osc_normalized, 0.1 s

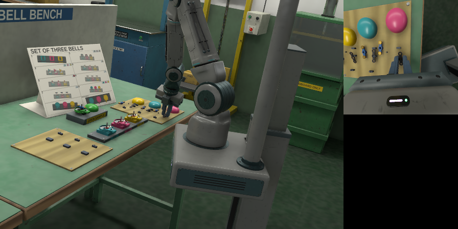R 212 -354 22, 4 -35 -94, -92 34 -17, 11. Base. Camera 225 1330 595, -2 -95 -32, -99 -3 15

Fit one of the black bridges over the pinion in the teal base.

[0.003, 0.003, 0.048, 0.007, -0.006, 0.000, 0.89, 0.000, 0.000, 0.000]
